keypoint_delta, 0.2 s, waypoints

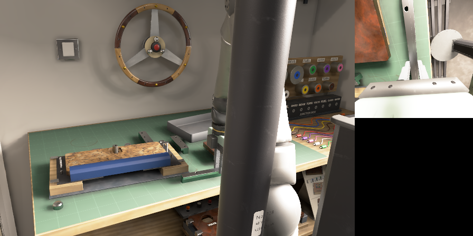R 146 453 842, 0 100 0, 37 0 -93, 20. Base. Camera 1333, 1 32 95, 100 -2 0

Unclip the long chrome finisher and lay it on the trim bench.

R500500500494500510504500490 B500500500
